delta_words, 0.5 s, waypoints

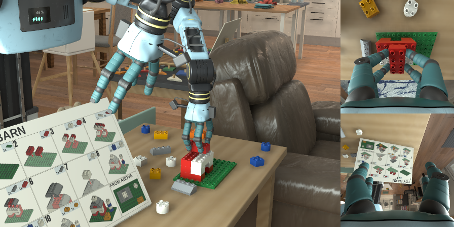R -82 245 898, -35 92 17, -43 0 -90, 112, tips 19 -66 131, 19 66 131, -19 66 131, -19 -66 131. L 86 531 1370, 0 100 1, 45 0 89, 24, tips 19 20 129, 19 -21 130, -19 -20 130, -19 20 130. Base. Camera 626, 0 30 95, 100 -1 0

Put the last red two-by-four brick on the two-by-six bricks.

R right 0 tipaway 0m500500500r500500500 L left 1 down 3 tipaway 0 close 15t500471485i500543472m500542472r500458472 B500500500
